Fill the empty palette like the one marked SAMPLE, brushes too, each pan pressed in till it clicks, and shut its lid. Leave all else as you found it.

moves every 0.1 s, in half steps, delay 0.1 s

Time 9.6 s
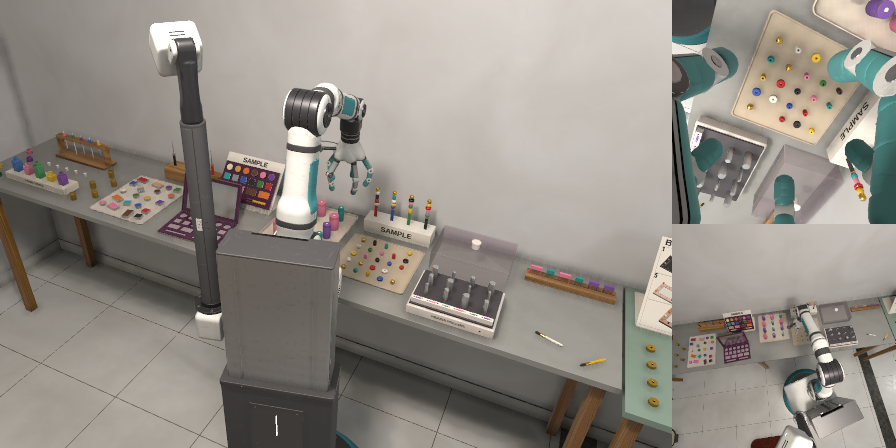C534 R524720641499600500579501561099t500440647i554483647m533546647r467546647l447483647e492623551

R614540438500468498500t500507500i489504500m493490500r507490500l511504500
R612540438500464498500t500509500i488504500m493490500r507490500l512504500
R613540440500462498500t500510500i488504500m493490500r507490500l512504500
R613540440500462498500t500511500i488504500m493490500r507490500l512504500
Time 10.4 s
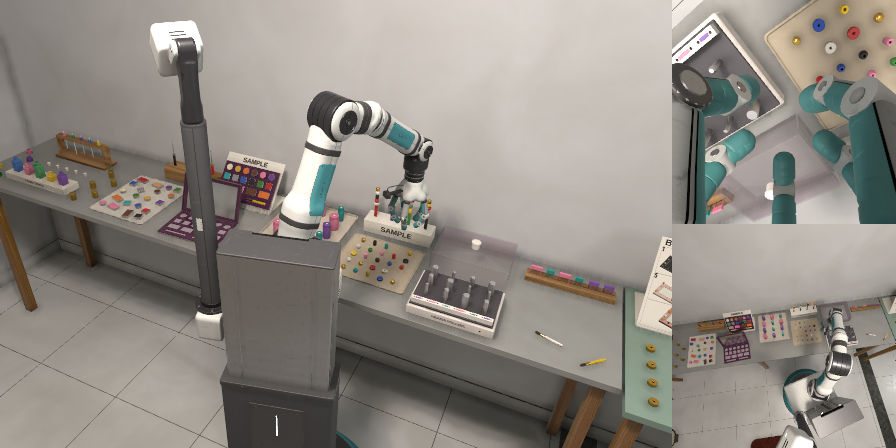C534 R573738615499600500534500594049t500462647i528491647m517524647r483524647l472491647e506626553

R613540440500458498500t500504499i498501499
R613540440500458498500t500503498i493502497m495494497r504494497l508502497
R613540440500460498500t500501500i499500500m500499500r500499500l501500500
R613540440500460498500t500504501
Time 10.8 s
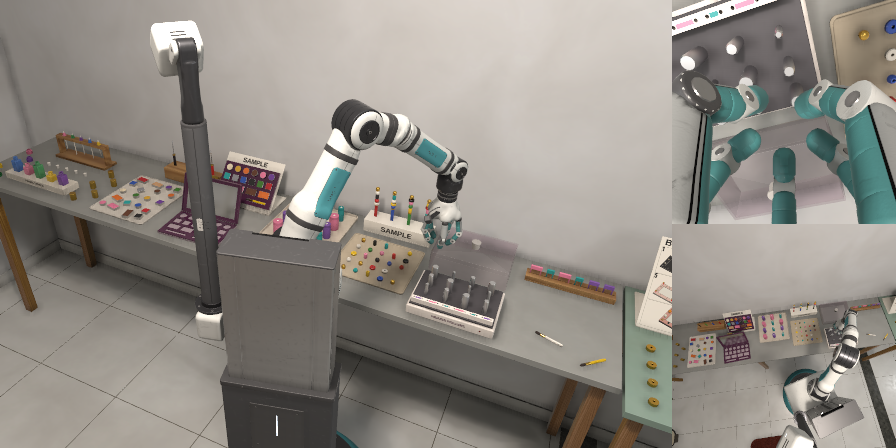C534 R597747602499600500504500600037t500469646i523492645m514520646r486520645l477492646e521632556

R613540440501462498500t500503501m502502501
R613540440501462498500t500502500
R613538442500464498500t500503498i496502498m497496498r503496498l505502498
R611538443500468498500t500502500i501500500m500501500r500501500l499500500
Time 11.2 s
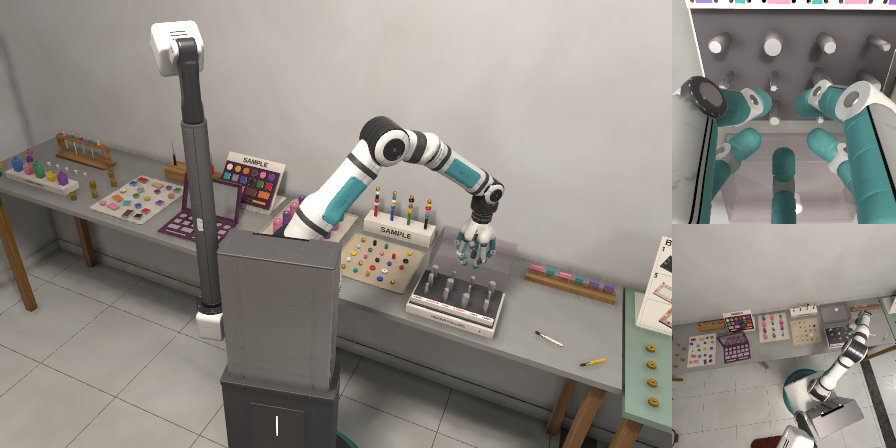C534 R621756589499600501475499597037t500472646i524492646m515521646r485520646l476492646e538642555

R611540441500470498500l499500500
R609540441500472498500i502499501m501502501
R596534449500478498500
R582528458499484496500
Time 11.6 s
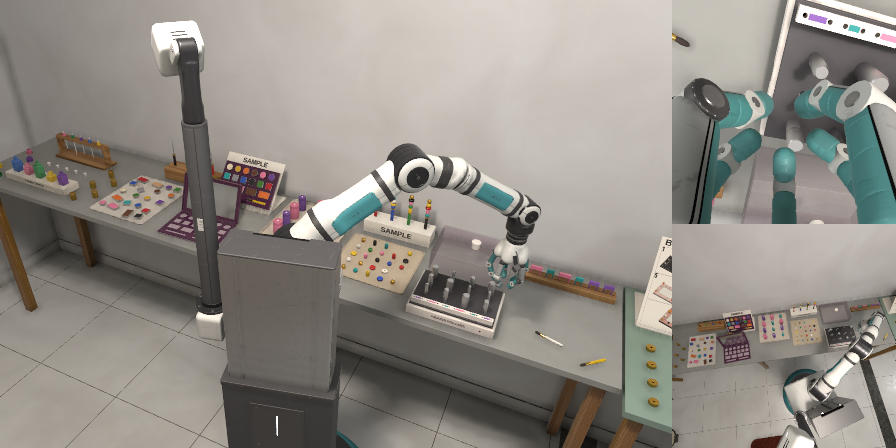C534 R645765577499600500455499589036t500474647i525492646m515521646r485521646l476492646e555658552

R561520470499490496500
R542514477
R522506488
hold
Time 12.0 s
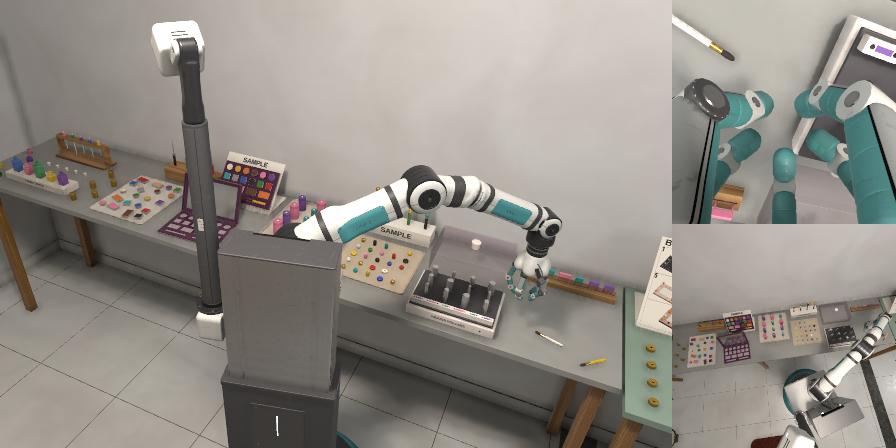C534 R658769570499600500450500586036t500474647i525492646m515521646r485521646l475492646e563671550

hold
hold
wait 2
R496498499
R494498501
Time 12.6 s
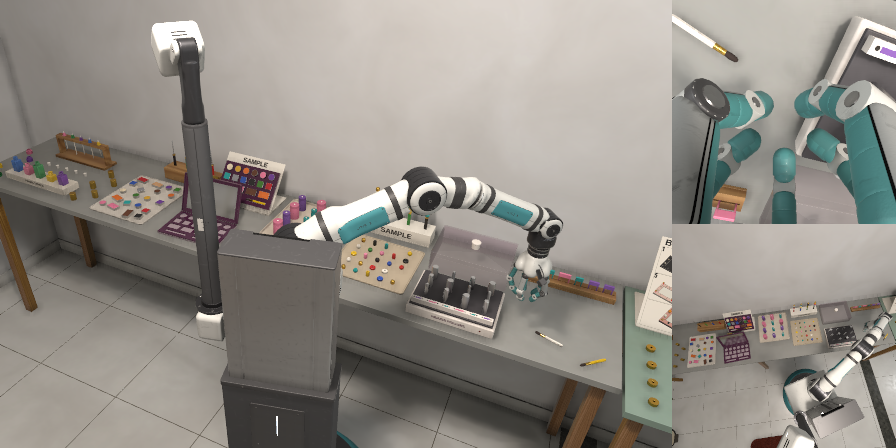C534 R658769570500600500450500586036t500474647i525492646m515521646r485521646l475492646e564672550

hold
hold
hold
B501497497
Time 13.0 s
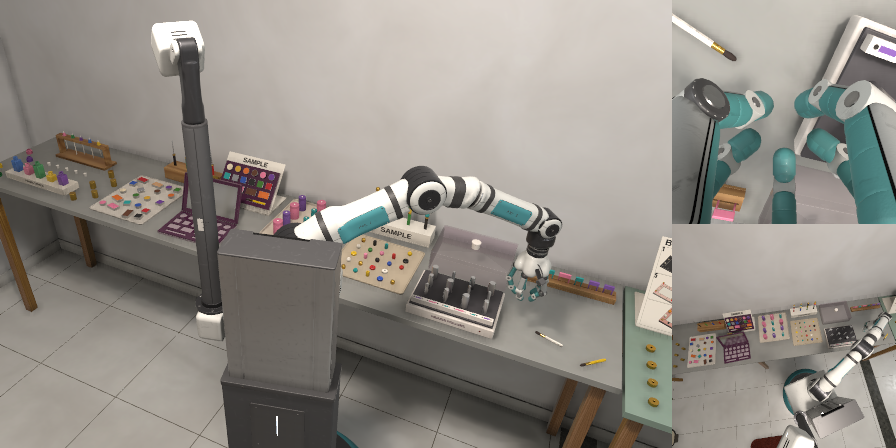C534 R658769571500600500450500586036t500474647i525492646m515521646r485521646l475492646e564672550

B504487490
R500498498 B508473479
B511459469
B513449462
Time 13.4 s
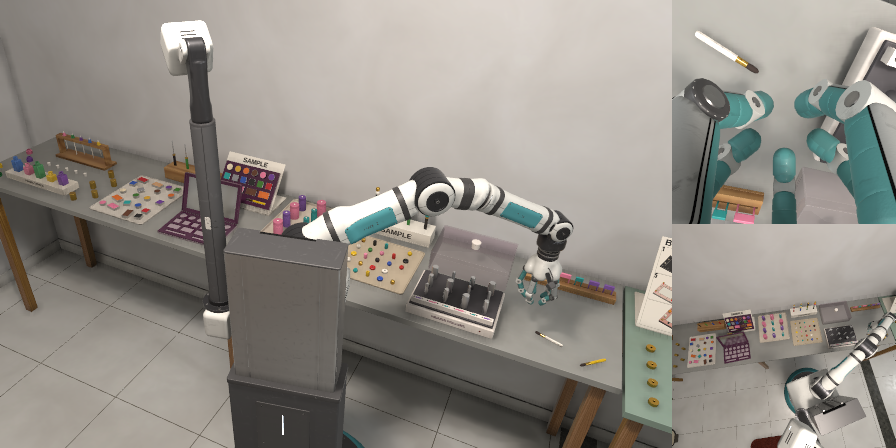C534 R667769564501600500454501589036t500474647i525492646m515521646r485521646l475492646e570672548

B515443458
B515443457
B514446458
R494496500502498500500 B512453463
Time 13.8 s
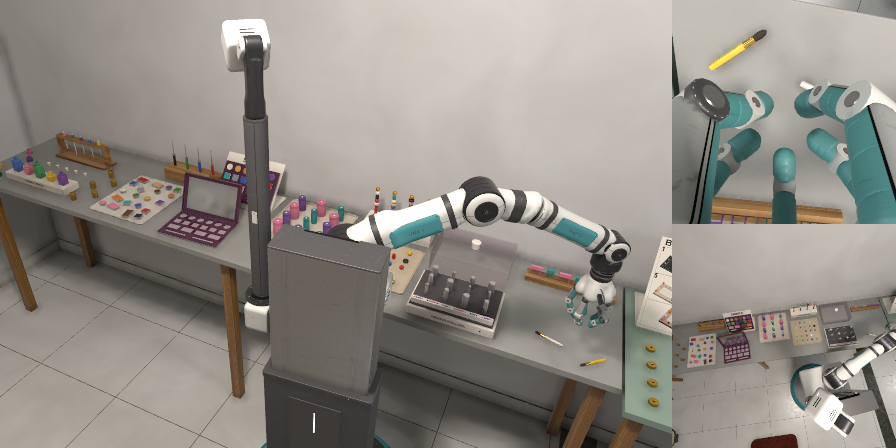C534 R697770542500600500465500594036t500474647i525492646m515521646r485521646l475492646e598672539

R494494500 B509463471
R494494500500500500500 B506477482
B503491492
hold
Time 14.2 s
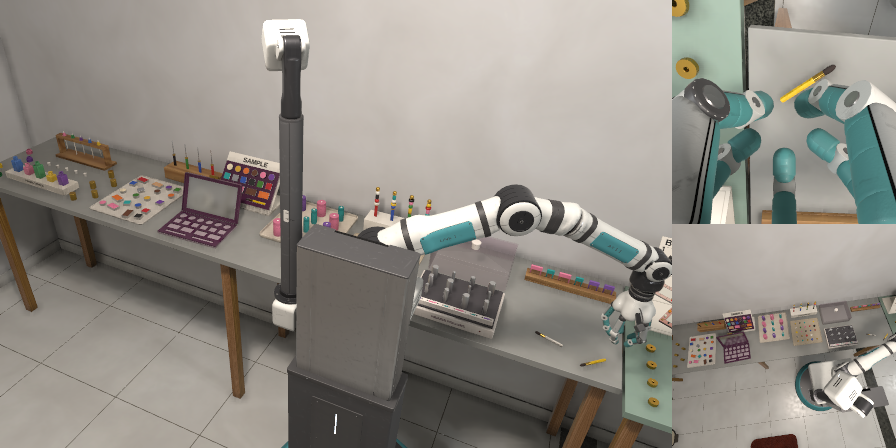C534 R713770526499600500472499596036t500474647i525492646m515521646r485521646l475492646e616671529

hold
hold
hold
hold
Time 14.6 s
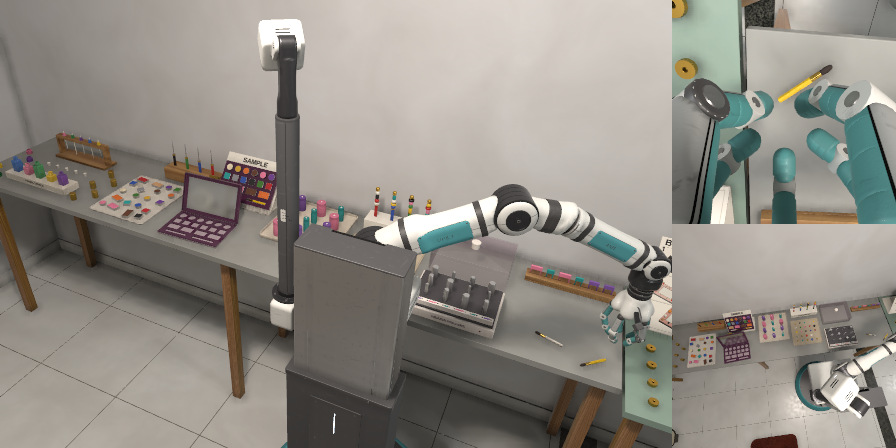C534 R712769527500600500472500596036t500474647i525492646m515521646r485521646l475492646e616672530

hold
hold
R495510505
R493528512
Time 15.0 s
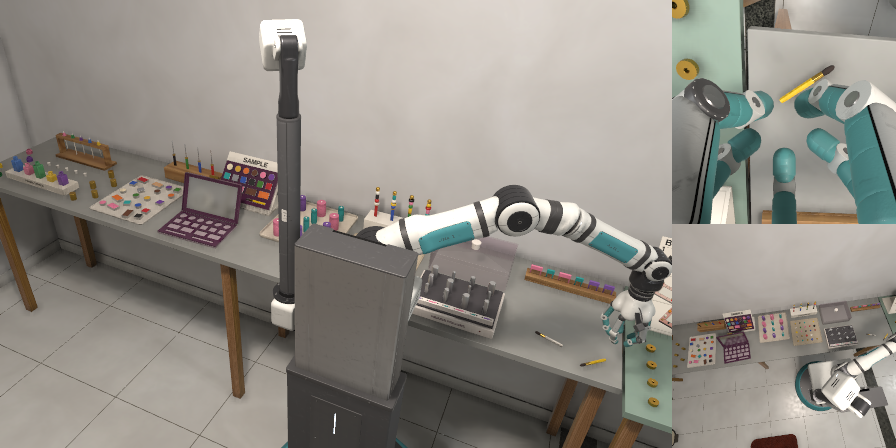C534 R712769527500600500472500596036t500474647i525492646m515521646r485521646l475492646e616672529

R489550523
R489564530
R489570530
R490568525
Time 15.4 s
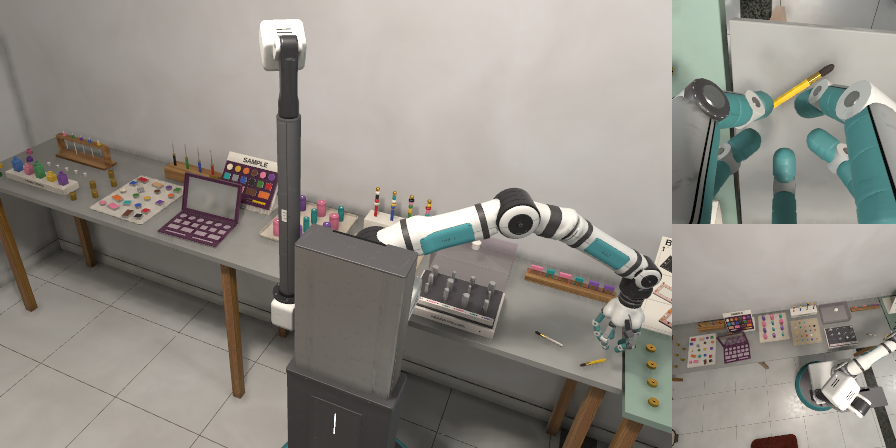C534 R710783533499600500472500596036t500474647i525492646m515521646r485521646l475492646e619677532

R492552517500500498500
R494534508
R497514503
hold
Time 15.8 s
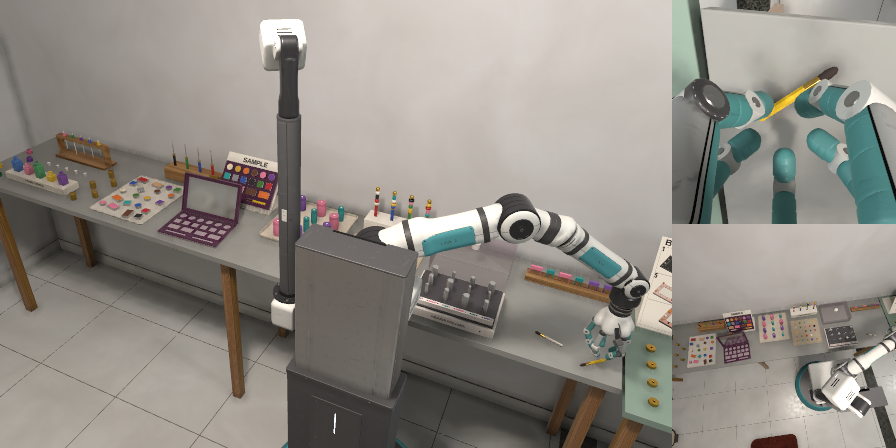C534 R710792535500600500472500596036t500474647i525492646m515521646r485521646l475492646e620680533

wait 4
R496498499
hold
hold
hold
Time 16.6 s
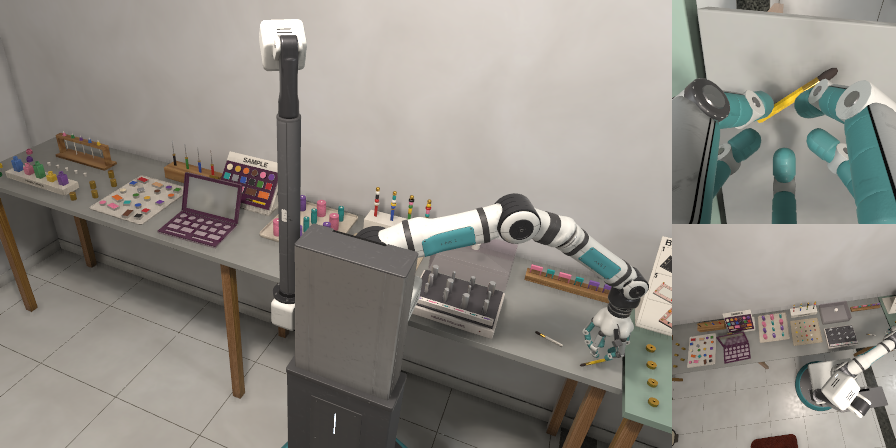C534 R709792535500600500472500596036t500474647i525492646m515521646r485521646l475492646e620680534

R498506499
R498516499
R497530497
R500534498
R498528499
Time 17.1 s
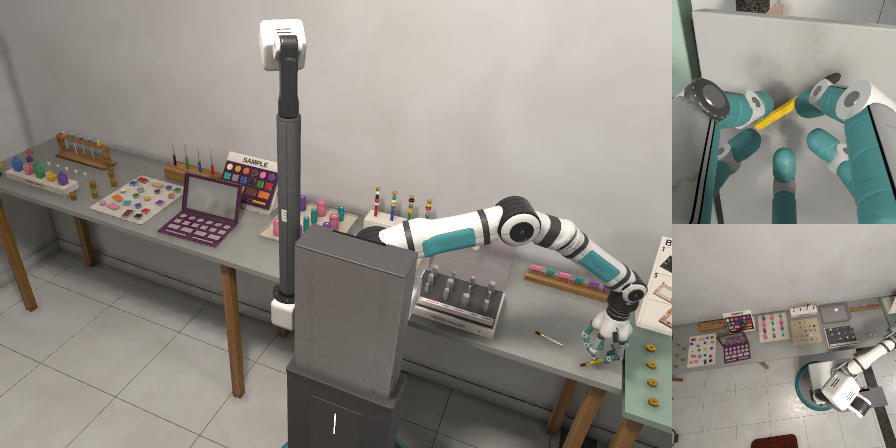C534 R709796535500600500472500596036t500474647i525492646m515521646r485521646l475492646e621683533

R498516499
hold
hold
hold
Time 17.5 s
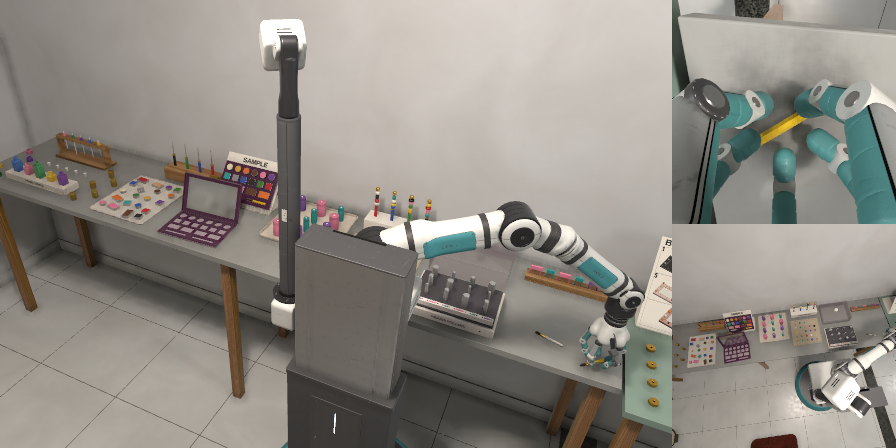C534 R709801535500600500472500596036t500474647i525492646m515521646r485521646l475492646e622685533

R498504500t500504500i497501500m498498500r501498500l502501500
R498512500t500507500i494502500m496495500r503495500l506502500
R498512500t500510500i491503500m494492500r505492500l509503500
R500506500t500505500i490503500m494491500r506491500l510503500
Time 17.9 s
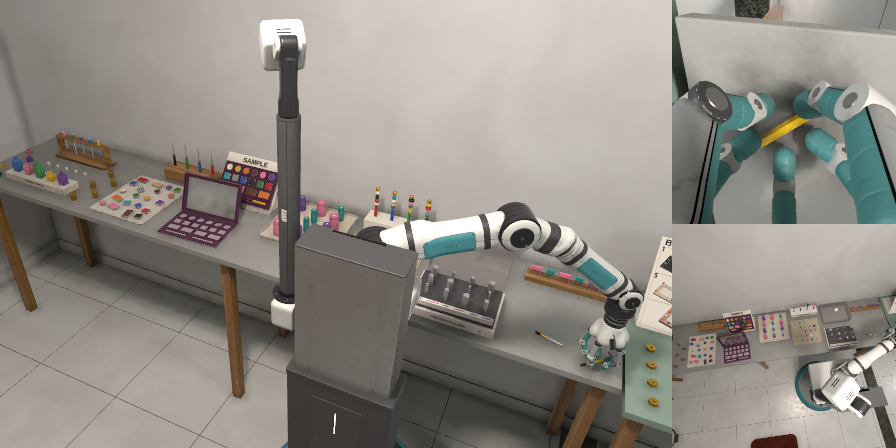C534 R709803535500600500472500596029t500479647i522493647m513519647r486519646l478493646e622687533

Rt500505500i495502500m497496500r503496500l504501500
Rt500504500i495502500m498496500r503496500l505502500
Rt500503499i497502498m498497498r502498498l503501498
Rt500503498i495502497m497495497r503496497l505502497
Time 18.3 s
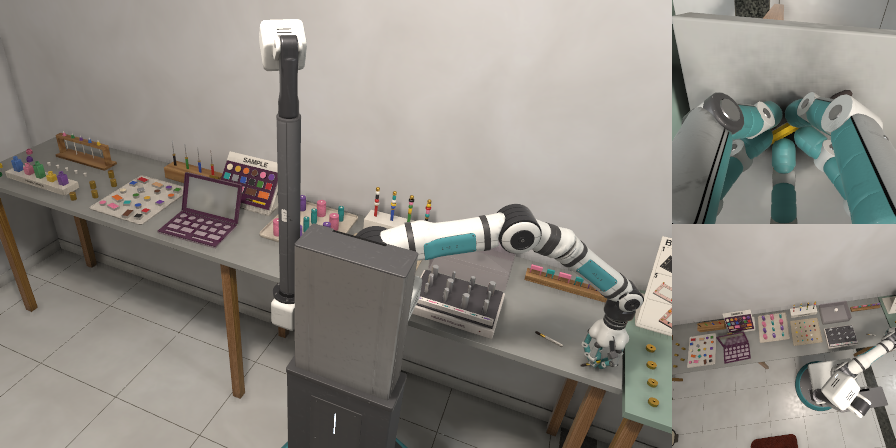C534 R710803535500600500472500596016t500485647i515495647m509513647r490513647l484495647e622687533

Rt500504497i494503496m496493496r504494496l506503496
R498498499m496494497l505503498
R498492499t500502500i497503499m498495498r502496499l502502499
R498486499
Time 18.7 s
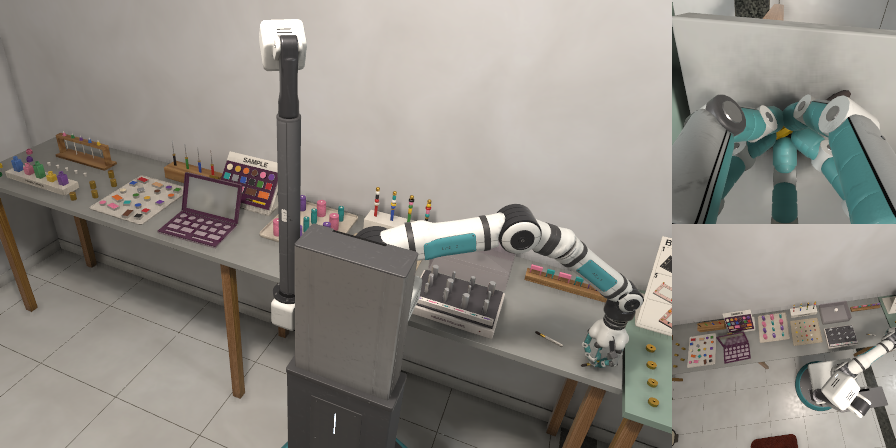C534 R710803535500600500472500596011t500488645i512494645m507512646r492512646l488494645e622688533

R498480499
R498478500
R498484500t500499501i502501501m501499500r499499500l499502502
Ri502502501
